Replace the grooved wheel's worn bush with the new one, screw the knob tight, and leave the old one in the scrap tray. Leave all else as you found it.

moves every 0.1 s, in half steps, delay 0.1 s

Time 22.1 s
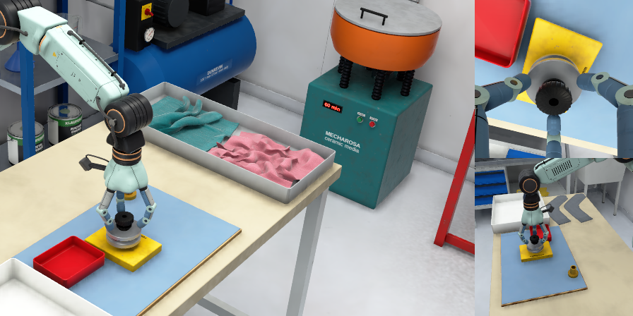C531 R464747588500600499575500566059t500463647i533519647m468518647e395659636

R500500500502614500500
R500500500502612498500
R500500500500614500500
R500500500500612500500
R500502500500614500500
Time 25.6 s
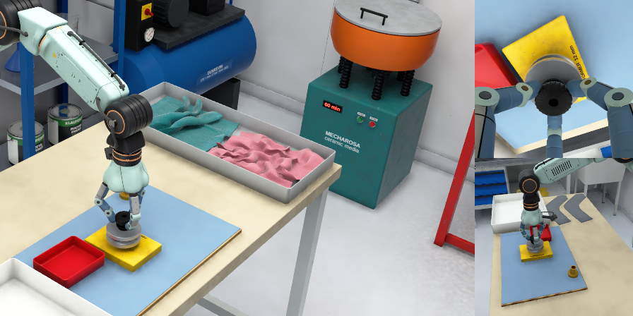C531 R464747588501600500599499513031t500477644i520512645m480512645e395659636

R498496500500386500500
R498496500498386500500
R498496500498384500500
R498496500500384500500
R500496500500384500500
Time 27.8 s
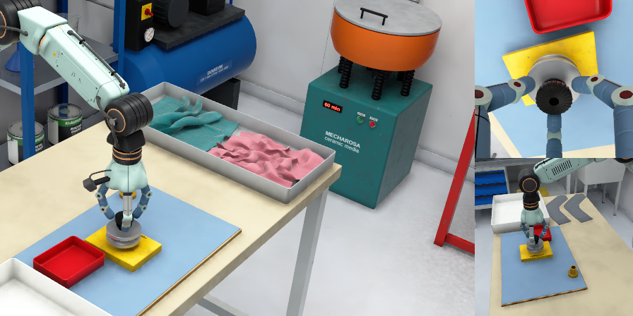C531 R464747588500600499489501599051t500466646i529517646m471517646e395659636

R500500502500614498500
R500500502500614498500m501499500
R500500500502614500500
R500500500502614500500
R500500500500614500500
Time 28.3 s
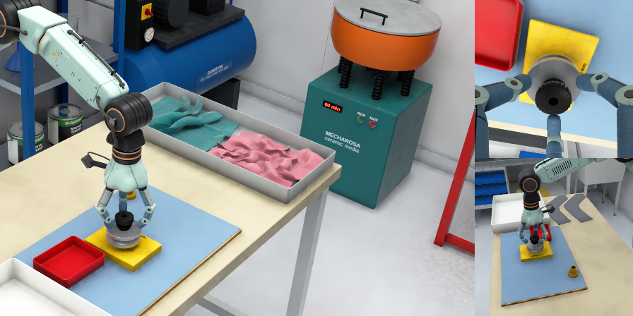C531 R464747589501600500582500558058t500464646i532518646m468519647e395659636

R500500500500614500500
R500500500500614500500
R500500500500614500500
R500500500500614500500
R500500500500614498500
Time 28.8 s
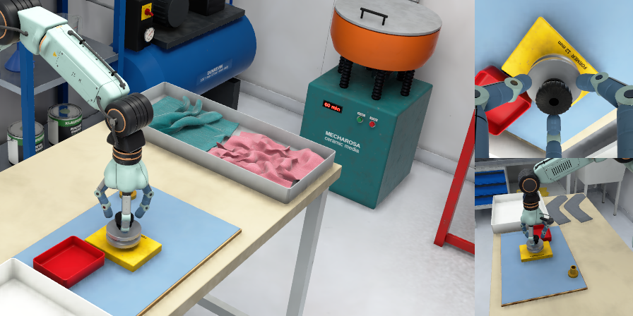C531 R464747589500600499590500455057t500464646i532518646m468518647e395659636

R500500500500614498500
R500500500500614500500
R500500500500614500500
R500500500500614500500t500504500i496498500m504498500
R500500500500612500500
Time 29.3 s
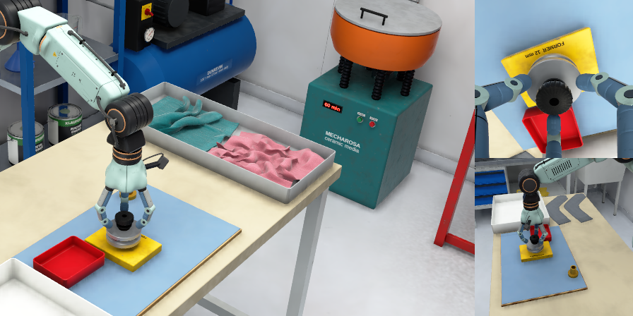C531 R464747589500600499503499400057t500464646i532518646m468518647e395659636

R500500500500614498500t500500501i499500500m501500500
R500500500500616498500t500507498i491495497m510495497
R500500500500612500500t500504500i497498500m504498500
R500500500500594500500t500512500i491495500m509494500
R500500500500572500500t500504499i496498499m504497499
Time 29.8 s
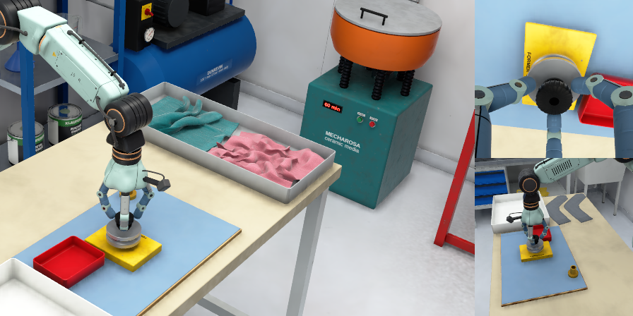C531 R464747589501600500414500449042t500470645i525514645m476514645e395659636

R500500500500540500500t500516493i479488490m521488490
R498500500500508500500t500527485i467481477m533481477
R500498500500474500500t500531482i462480472m536479472
R500498500500444500500t500530483i463481473
R500498500500414500500t500527485i466483476m534480475
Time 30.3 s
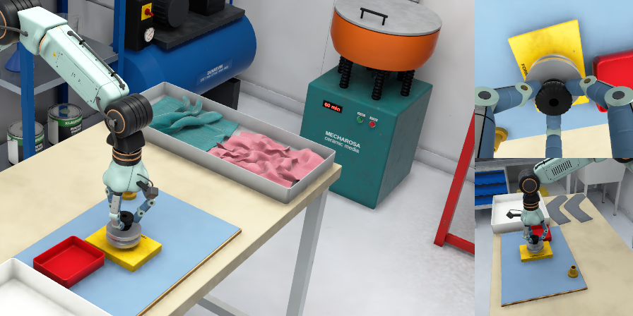C531 R464747588500600500404500472031t500476645i521510644m480512645e395659636

R498496500500396500500t500521490i472487484m528484483
R498496500500388500500i472487483m528483482
R498496500500386500500t500525487i468485479m531482478
R498496500500386500500t500528485i465483475m535480474
R500496500500384500500t500529483i464482473m536479472
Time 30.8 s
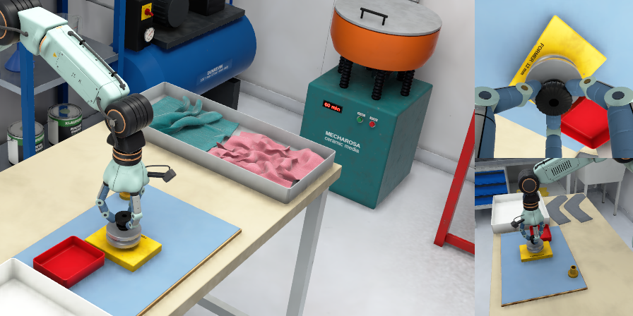C531 R464747588500600500466500406031t500476645i521511645m479511645e395659636

R498496500500386500500
R498496500500386500500
R498496500500386500500
R500496500500386500500
R500496498500388500500
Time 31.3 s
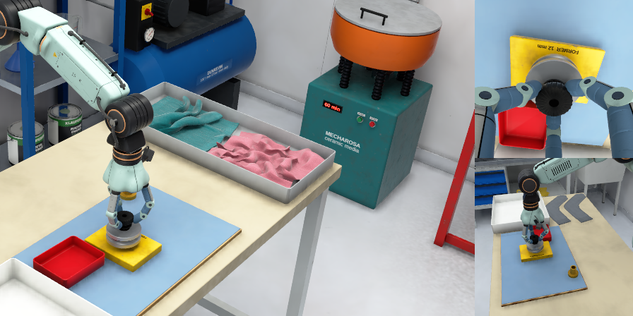C531 R464747589500600500567500426031t500477644i520511644m479512645e395659636

R500494498500384500500
R500494500500384500500
R500494500500386500500
R500494500500386500500
R500494500500384500500
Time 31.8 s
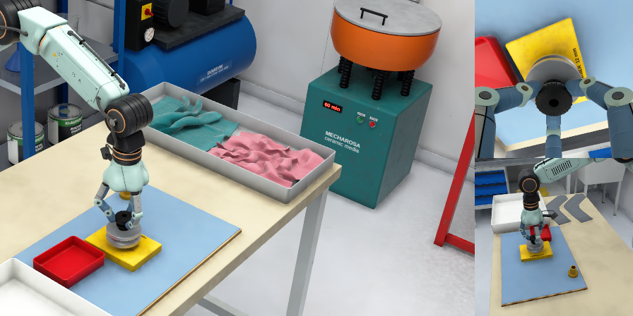C531 R464747589500600500597500523031t500477644i520511644m479511645e395659636

R500492500500386500500
R500492500500386500500
R500492500500384500500
R500492500498386500500t500528484i463483473
R500492500498384500500
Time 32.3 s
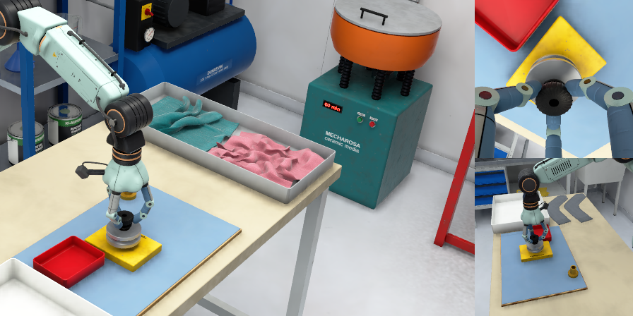C531 R464747588500600500526500597031t500477644i520511645m479511645e395659636

R502490502500388500500
R500490502500406500500
R500500500500428500500
R500502500500460500500
hold
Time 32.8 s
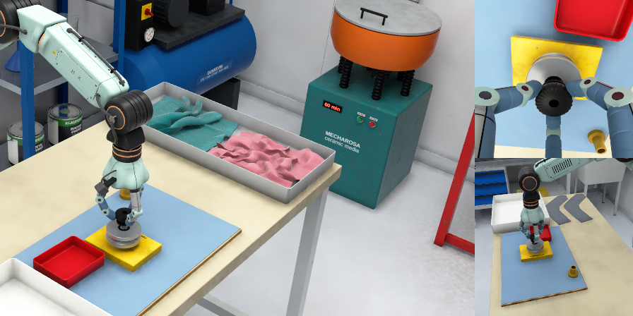C531 R464745588501600499439501579031t500477644i520511644m479511645e395659636

R500500500500498500500t500526486i466484476m535480474
Rt500520490i472488483m529483481
R498498500t500519492i473489485m527484483
R498482502
R493466505
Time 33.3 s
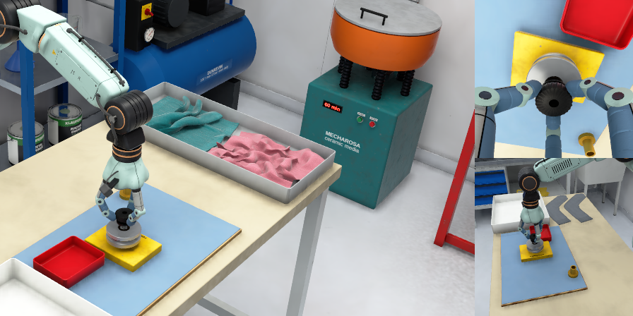C531 R464745588501600500434501575031t500476645i520512645m479511645e394659636

R475466519500504500500
R453474534500506500500
R433484550500508500500t500522489i472487483m530484481
R421498560502510500500
R422520558502510502500t500525487i469485479m534483477
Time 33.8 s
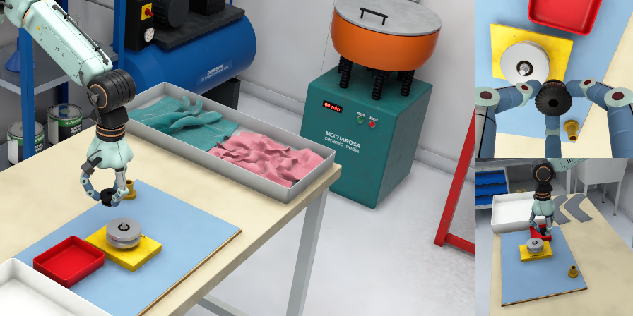C531 R452738597501600499438501579031t500476645i520512645m478511645e386647643

R431540551500508502500t500527485i465483476m536481473
R455562532t500529484i464482474m538479471
R480576515502502500500t500528484i464482473
R495580505t500523488i469485480m533482478
R500574500t500519491i473488485m528485483
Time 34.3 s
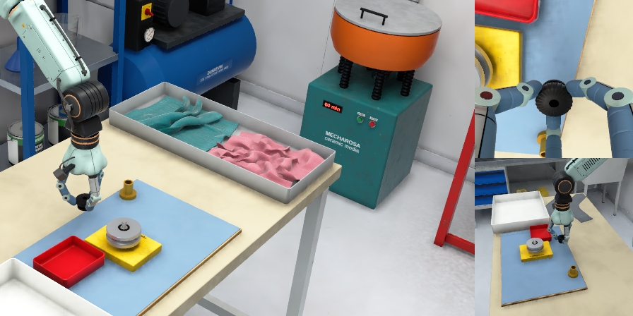C531 R439753607501600500442501582031t500477645i520511644m479512645e379641648

R500552500t500522489i470486481m532483479
R500532500t500518491i475488486m527485484
R500516500t500506497i491496496m510494496
Rt500499500i501500500m499500500
Rt500497500i502501500m497501500
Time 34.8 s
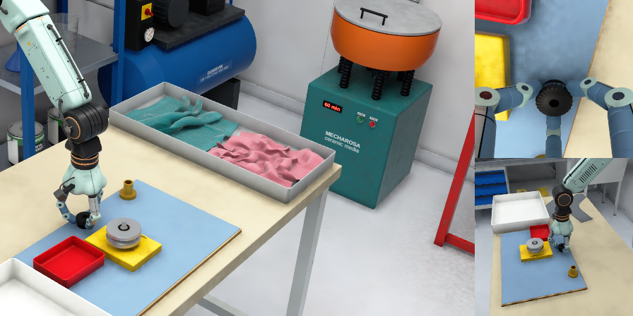C531 R439763607501600500442500582033t500476645i521512645m478512645e384645644

R500502500t500495500i504502500m496502500
hold
Rt500498500
Rt500498501i503502501m498502501
Rt500497501i503502501m498502501
Ri503502501m498502501
Rt500497501
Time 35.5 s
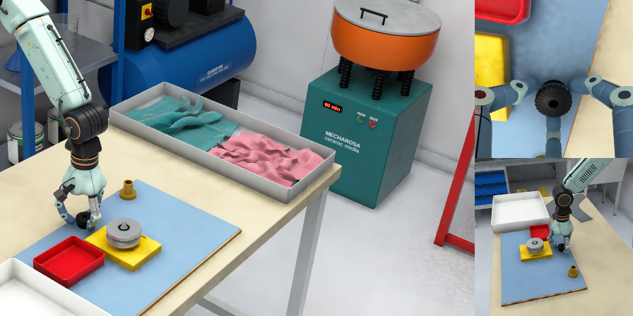C531 R439764607501600500442500582046t500469646i526515646m473515646e384645644

Rm499501500
hold
R500498500t500494500i506504501m494503500
R500482500t500482500i516509501m484509500
R500462500t500479500i519511500m481511500
R500440500
R504428497
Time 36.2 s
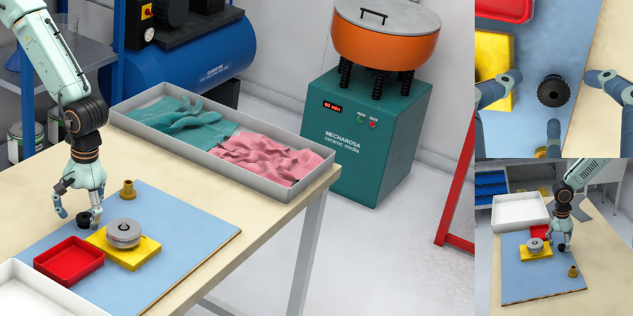C531 R439758607501600500442500582083t500450647i542524647m458524647e382644646

R518430486
R533440476
R552462460
R567484448
R576498443
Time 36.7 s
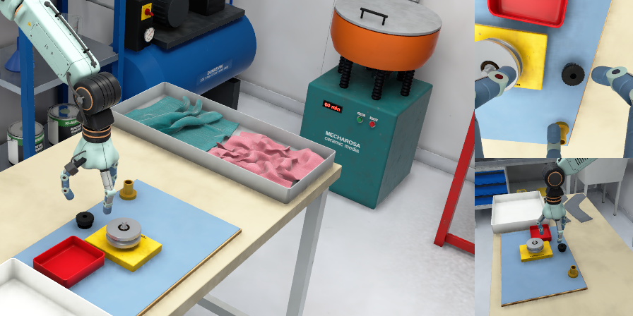C531 R448743600501600500442500582093t500446647i547527646m453527646e381643646

R574504445
R556506457498500500500
R538504471
R520500486
hold
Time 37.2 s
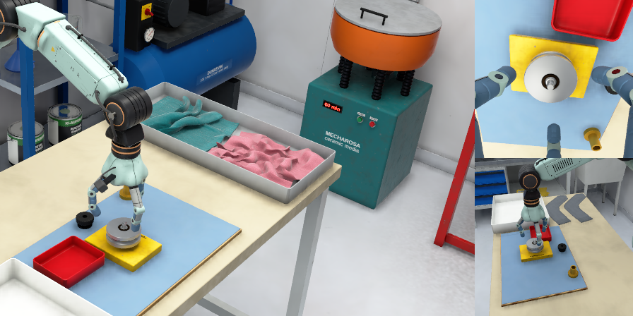C531 R463743589500600500442500582093t500445647i547527646m453527646e394657637

hold
hold
R500512500t500503500i496498500m504498500
R500526500t500508500i490494500m509495500
R500538500t500503500i496497500m504498500
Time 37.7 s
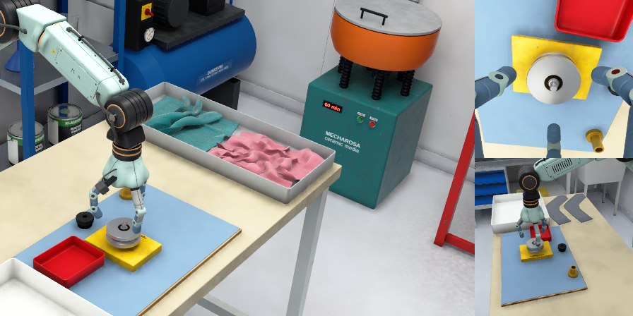C531 R464745589500600500442501582090t500447647i546526646m454527646e394658636

R502544500t500499500i501501500m499500500
R500538500
R500530500t500498500
R500520500
R500512500
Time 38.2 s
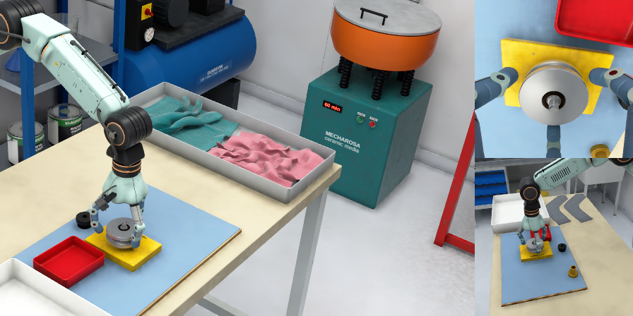C531 R464755588500600500442501582088t500448647i545526646m455526646e396661635

R500506500
hold
hold
Rt500506500i495497500m505497500
Rt500512500i489494500m511494500
Rt500512500i489494500
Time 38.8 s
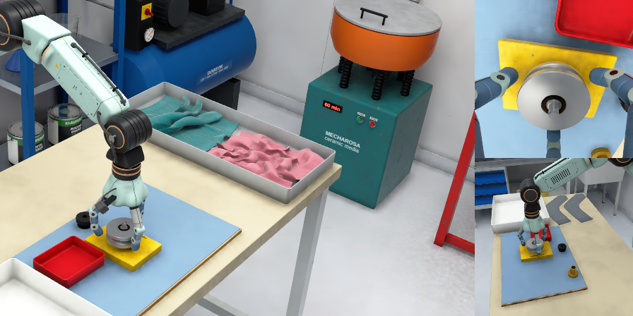C531 R464756588500600499442501582087t500448647i544526646m455525646e397662635

Rt500512500i490494500m511494500
Rt500504499i495497499m505497499
R500500500t500505499i494496499m506497499
R500500500
R500496500t500509498i491495498m509495498
R500488500t500510498i490494498m510494498
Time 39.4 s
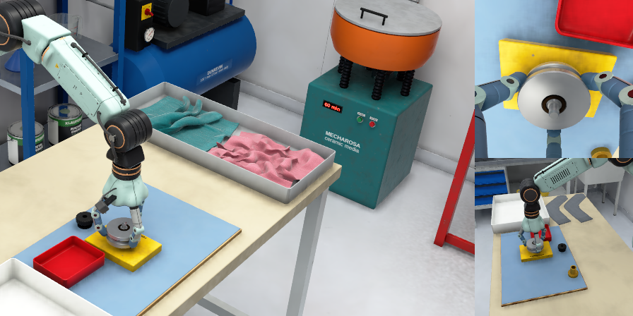C531 R464756588500600500442501582065t500459647i535520646m465520646e397662635

R500472500t500511498i489493498m510493498
R500452500t500511498i488492497m511492497
R500438502t500512497i487491496m513492496
R501428504i486491496m514491496
R514436520500496500500t500513496i485490495m515490495
